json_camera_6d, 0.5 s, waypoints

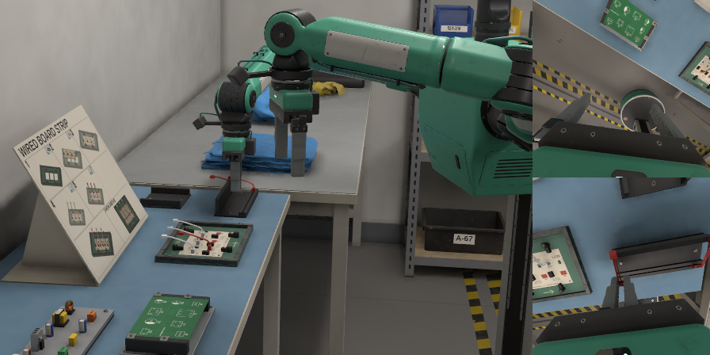R -71 18 2083, -1 96 26, 14 -26 96, 10. L 38 -29 1459, -1 96 27, -20 -27 94, 110. Base. Camera 653, 1 -96 -27
{"right": {"position": [-0.071, 0.018, 2.083], "rotation": [-0.991, -0.047, 0.127, 0.135, -0.259, 0.956], "gripper": 0.010}, "left": {"position": [0.038, -0.029, 1.459], "rotation": [-0.980, 0.043, -0.197, -0.201, -0.266, 0.943], "gripper": 0.110}, "base": [0.000, 0.000, 0.000]}

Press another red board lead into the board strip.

{"right": {"position": [-0.113, 0.072, 1.913], "rotation": [-0.992, -0.043, 0.118, 0.126, -0.260, 0.957], "gripper": 0.000}, "left": {"position": [0.038, -0.028, 1.458], "rotation": [-0.980, 0.042, -0.197, -0.201, -0.266, 0.943], "gripper": 0.110}, "base": [0.000, 0.000, 0.000]}
